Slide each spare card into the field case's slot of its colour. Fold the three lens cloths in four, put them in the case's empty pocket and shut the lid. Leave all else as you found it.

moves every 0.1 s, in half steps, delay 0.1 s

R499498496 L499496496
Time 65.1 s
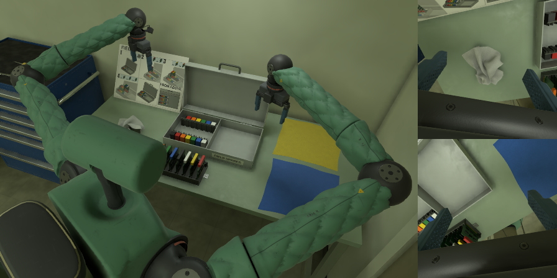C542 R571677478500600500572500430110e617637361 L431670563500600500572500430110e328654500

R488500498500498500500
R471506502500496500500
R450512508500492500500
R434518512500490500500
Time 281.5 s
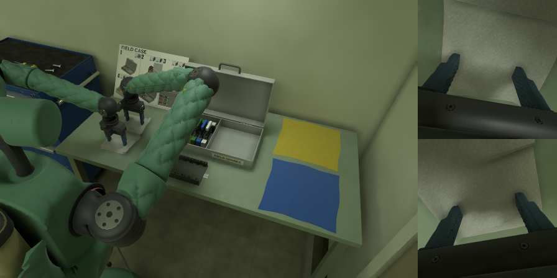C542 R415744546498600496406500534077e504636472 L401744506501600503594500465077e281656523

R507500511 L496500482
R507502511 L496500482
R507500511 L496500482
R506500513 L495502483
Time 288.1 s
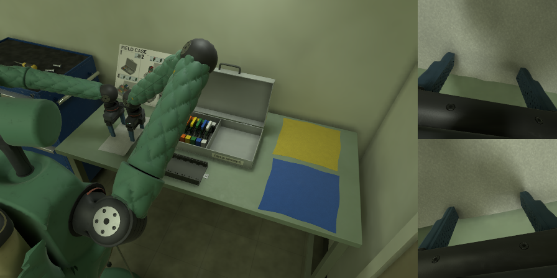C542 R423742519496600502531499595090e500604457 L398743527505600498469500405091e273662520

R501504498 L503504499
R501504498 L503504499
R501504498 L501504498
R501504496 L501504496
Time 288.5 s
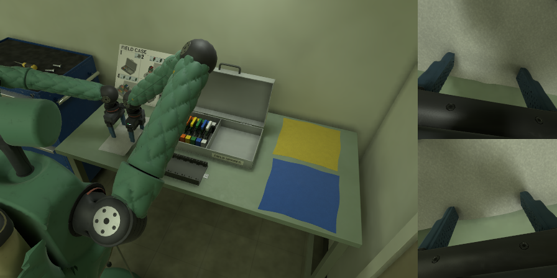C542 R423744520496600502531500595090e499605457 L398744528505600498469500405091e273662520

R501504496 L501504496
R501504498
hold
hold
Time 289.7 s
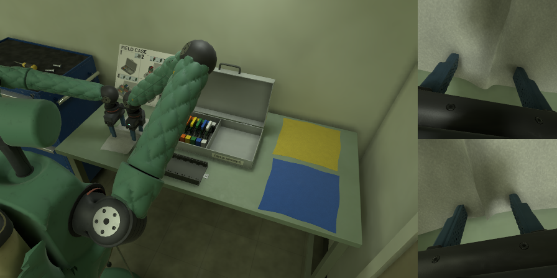C542 R423744520496600501531500595061e499606458 L398744527504600499469500405080e273663520

R501502496500500500490 L501502498500500500490
R501502498500500500490 L501504496500500500490
R501502498500500500490 L501504496500500500490
R501502496502498501490 L501504496500500500490
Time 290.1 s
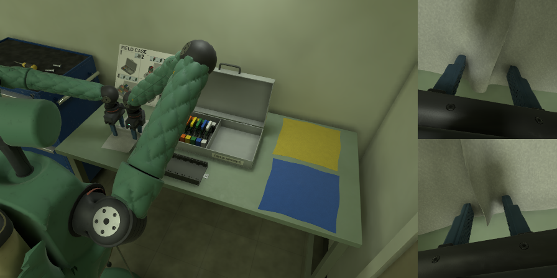C542 R423744520496600501531500595042e499606458 L398744527504600499469500405061e273663520

R501504496502498501490 L501504498500500500490
R501502496500500500490 L501504498500500500490
R503502499500500500490 L501504498500500500490
R503504499500500500490 L499504496500500500490
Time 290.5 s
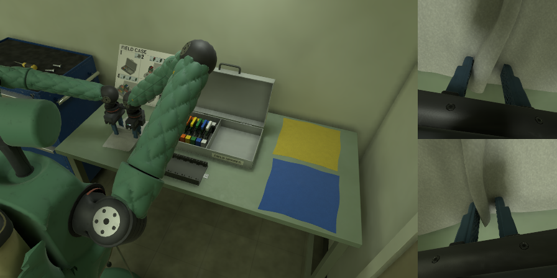C542 R423744519496600502530500595023e499606458 L398744527504600499469500405042e273663520

R501504496500500500490 L499504496500500500490
R501502496500500500493 L501504496500500500490
R501502496500500500494 L501502498500500500490
R501502496500500500495 L501504498500500500490
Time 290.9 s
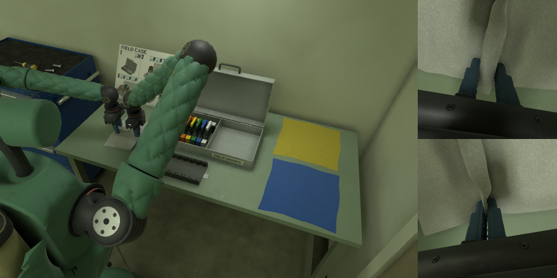C542 R423744520496600502530500595004e499606458 L398744527504600499469500405022e273663520

L501504498500500500493
R501504496 L501504498500500500493
L501504498500500500494
L501504498500500500494
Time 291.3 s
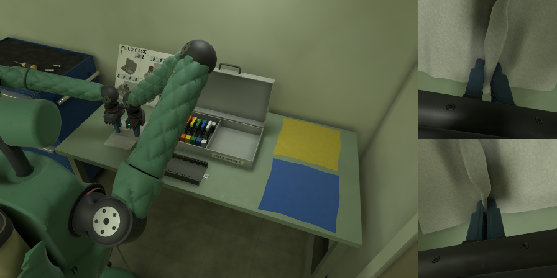C542 R423744520496600502530500595003e499606458 L398744527504600499469500405011e273663520

R501502498 L501504498500500500494
hold
hold
R501504496
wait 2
R501496496 L501496498
R501486496 L501488498
R501476496 L501478496
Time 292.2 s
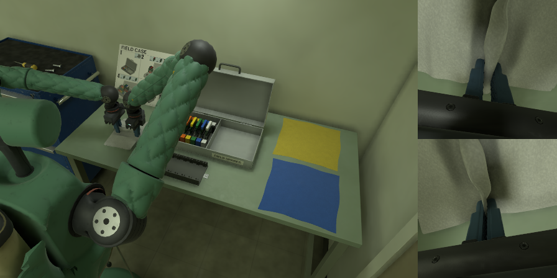C542 R423744520496600501530500595003e499606458 L398744527504600498469500405011e273663520

R501466496 L499468496
R501460496 L499460496
R501458496 L501458496
R501460498 L501458496
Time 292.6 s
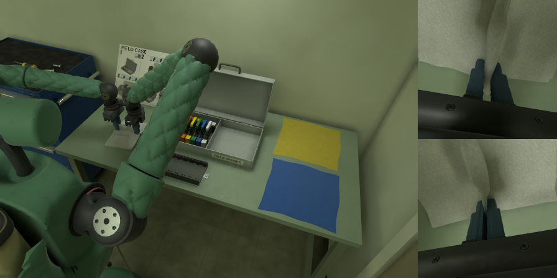C542 R423739519496600501530500595003e501603455 L398739527504600499469500405011e272661520

R501462498 L501460498e503484499
R501460498 L500460500
R501458498 L503460499
R503458499 L501460496
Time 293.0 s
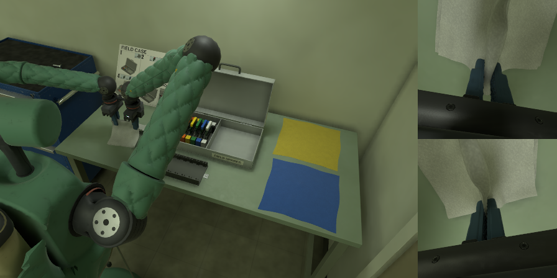C542 R423731519496600501530500595003e502600451 L398731527504600498469500405011e272657519

R501460498 L501458496
R501460496 L501458498
R501460496 L501460498
R501460498 L501460498e504486499
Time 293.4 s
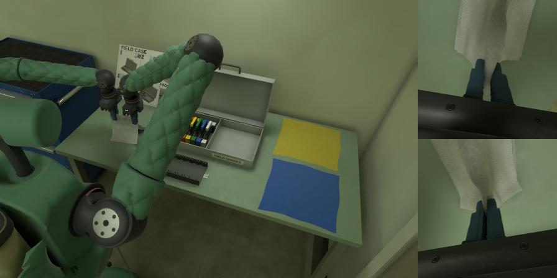C542 R423723519496600501530500595003e503597448 L398723527504600499469500405011e271654518

R501460498 L501460498e504486499
R501464496 L501462498e504488499
R501468496 L501468496e506490500
R501474498 L501474496e506496502
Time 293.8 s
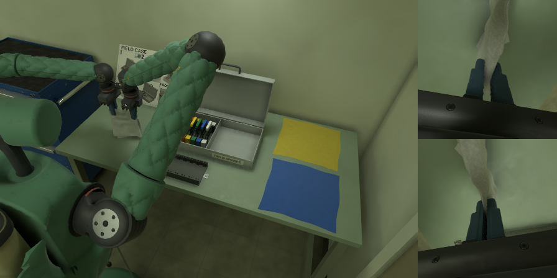C542 R423715519496600502530500595003e505594444 L398715527504600498469500405011e271650517

R501480498 L501480498e506498502
R501490498 L501490498e505504504
hold
L501496496
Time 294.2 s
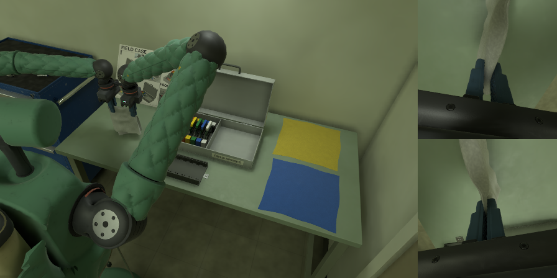C542 R423712520496600501530500595003e505593443 L398712527504600498469500405011e271649516

R501498496
hold
hold
hold
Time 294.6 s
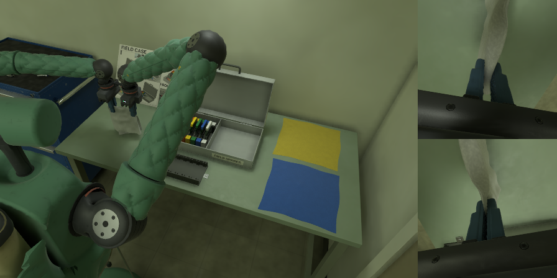C542 R423712520496600501530500595003e505592443 L398712527504600498469500405011e271649516

hold
R501498496
hold
hold
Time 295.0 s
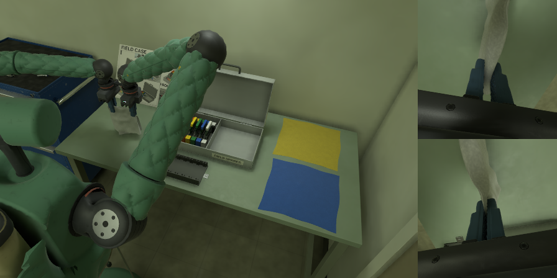C542 R423712519496600501530500595003e505592443 L398712527504600498469500405011e271649516

hold
hold
hold
hold
R508484496500502500500 L508484496
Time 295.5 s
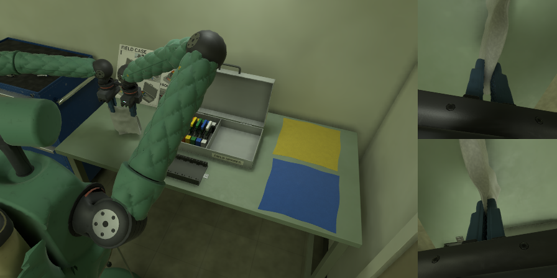C542 R423712519496600501530500595003e505592443 L398712527504600498469500405011e271649516

R515468495 L514470497502502501500
R522454493500502500500 L523456495
R526446492500502500500 L528446493
R531442492 L534442493e537472509
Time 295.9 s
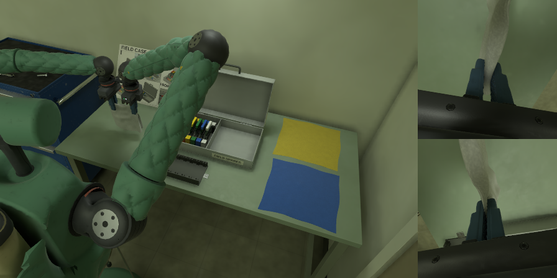C542 R425707519496600501531500595003e507591439 L400707527504600499469500405011e273646517

R537442492500502500500 L539442493500502500500
R550454490 L550454490
R562466488 L562468488
R569480486502502501500 L571480487
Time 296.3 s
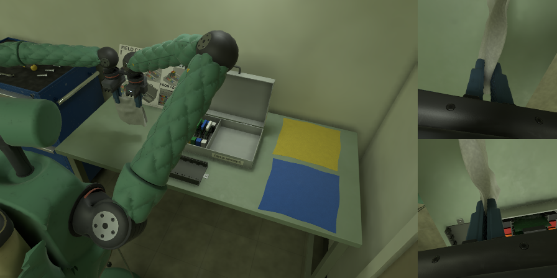C542 R433696518496600502532500595003e513588431 L408696526504600499468500405011e281640519

R571488485 L573486486503500499500e573488522
R571490485 L571490485e572488519
R571490485501500498500 L571490485e574490518
R569492485 L569492486e574496518
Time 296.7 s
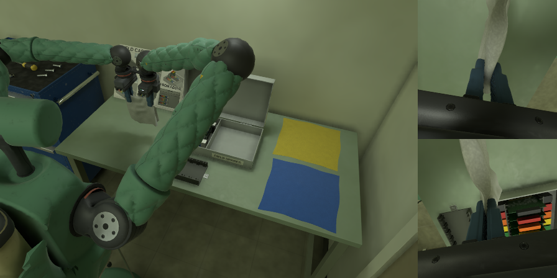C542 R447693515495600502533499594003e523589422 L423694524504600500468501405011e295636522

R571494485501500498500 L569494485e575496516
R571496487 L571496485503502499500e576496514
R571496487503500499500 L571496485e578498513
R571498485e548532473 L571496487e577502511
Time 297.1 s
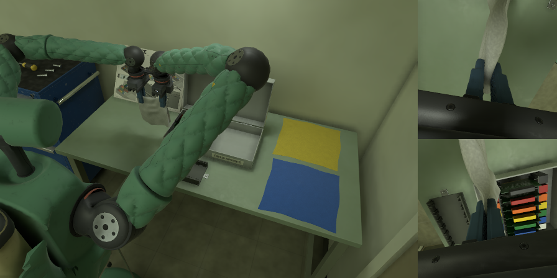C542 R461693513496600503533499594003e532592414 L437693521504600500467502406011e309634525

R569496485e562554476 L569496486e575502510
R569498485e561558477 L571498487e578504509
R569498486501502498500e559560477 L571498487503500499500e576504506
R566498488e557562478 L567498486e575506504
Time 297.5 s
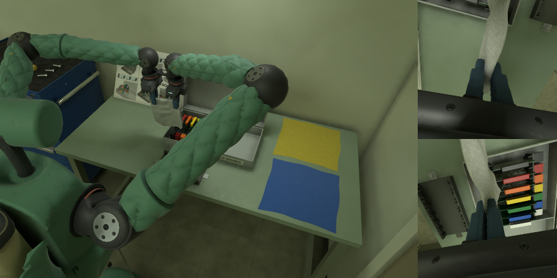C542 R476692510496600504533498594003e544599405 L452692519505600501467502406011e324632526

R569496486e552558474 L567496486e576506502
R567496486503500499500e551562476 L567496486e574506501
R566496488e547560475 L567498486501500498500e577508500
R568498488 L566498488e575510497
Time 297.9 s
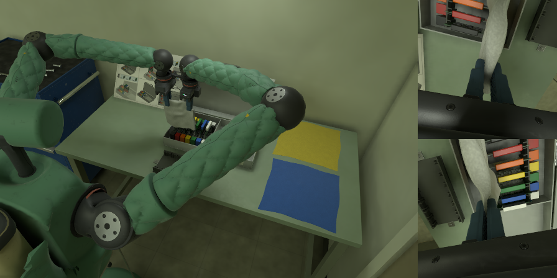C542 R491692507497600505534497594003e555610397 L467693516505600502467503406011e338631526

R568498488 L566498488503500499500e576512495
R564496487e535552474 L566496488e577510492
R565494485501500498500e537560475 L567496486e578510490
R569498486e530548475 L567496486e576512489
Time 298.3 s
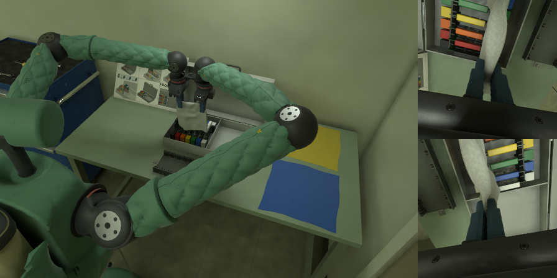C542 R505692505497600505534496594003e563619389 L481693513505600503467504406011e353631524

R569496486503500499500e520530473 L569496486e579512488
R566496488 L566496488503500499500e578514485
R566496488 L566496488e576516483
R568496488501502498500e518536479 L568498488e580516480
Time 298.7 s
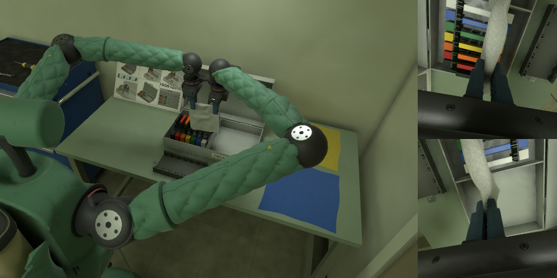C542 R520693502497600507534495594003e568627381 L496693511505600503467505406011e367631521

R568498488e523552483 L568498488503500499500e578516477
R568498488 L568498488e579518475
R570500489503500499500 L570498489e578520473
R567498492 L569500491501502498500e580522472
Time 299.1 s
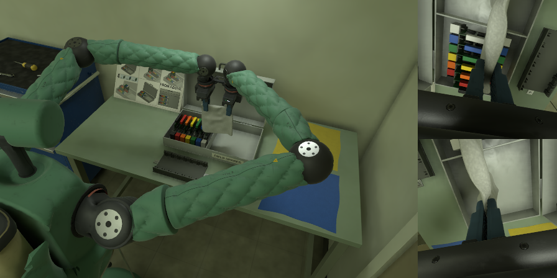C542 R535693500497600507534495594003e572635375 L511693509505600504467506406011e381632516

R568498493 L567500492503502497500
R567500497501500498500 L567500497
R566504500503500499500 L565504502
R558510515505500498500 L560510515505500498500
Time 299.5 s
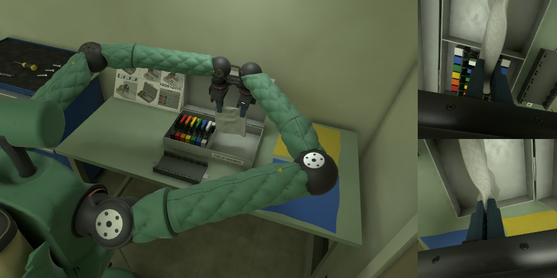C542 R550693499498600508534493594003e574638370 L525693507506600505466507406011e395635510

R552514527505500498500 L551514529e565530468
R538520543506500496500 L538520543506500496500
R523526555506500496500 L523526553508500496500
R515534559508500496500e492502557 L516536557508500496500
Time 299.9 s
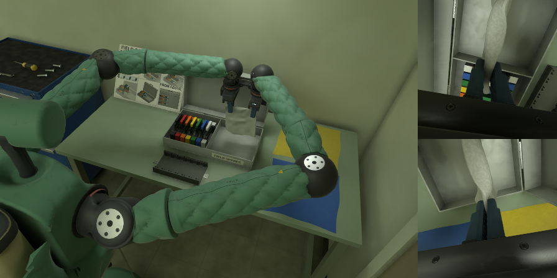C542 R561697504499599511534490593003e574641372 L537697513507599508466510406011e405639505

R514538550508500496500 L514540550508500496500
R511542529507502498500 L508544531508500496500
R504546512507502498500 L502546511507500498500e524534494
R501540503 L499538504
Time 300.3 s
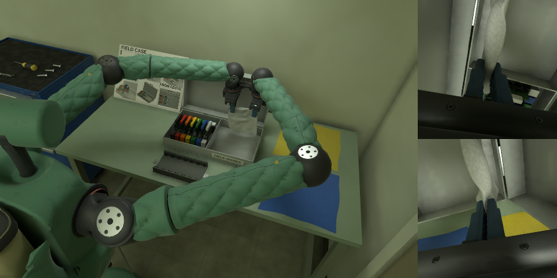C542 R564706514501599515534485593003e574642379 L541706523509599513466515407011e408645505

R497528501505500498500 L498526499503500499500
R496512501 L496514501
L496504501
R496496499
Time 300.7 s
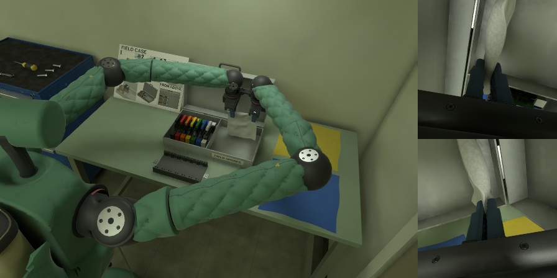C542 R565713515502598518534482592003e575644379 L541713524510598515466517408011e408647506

hold
hold
hold
L494496498
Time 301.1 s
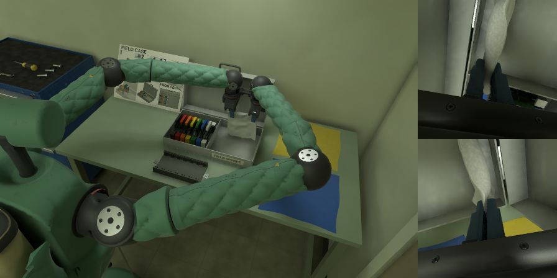C542 R565713515502598518534482592003e575644379 L541713524510598515466517407011e408647506

R496494501
hold
L496496499
R496496499
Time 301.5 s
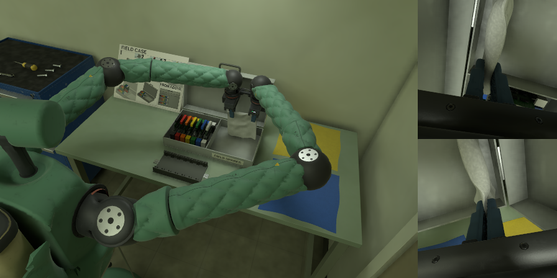C542 R565712515502598518534482592003e574644379 L540713524510598515466517407011e408647506

hold
hold
hold
hold
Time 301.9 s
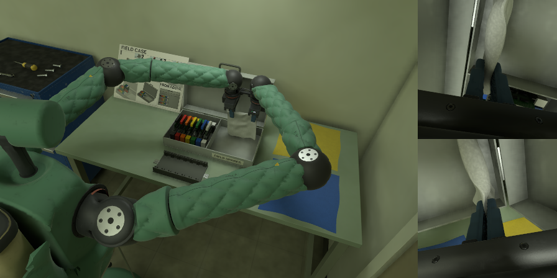C542 R565713515502598518534482592003e574644379 L540713524510598515466517407011e408647506

hold
hold
hold
hold
